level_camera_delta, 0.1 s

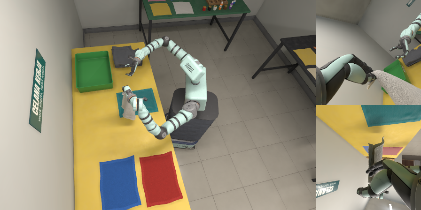R -142 1140 947, -63 -44 -64, 22 68 -69, 46, tips 13 10 104, 18 69 105, 3 69 105. L -125 1065 708, -33 82 48, 46 58 -67, 0, tips 14 -32 105, 19 -45 106, 3 -40 104. Base. Camera 1532, 8 87 49, 100 -9 0

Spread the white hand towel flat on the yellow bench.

R460510526452519442499t500500500m500500500 L500500500500500500500t505457470i495533479m501512492 B500500500
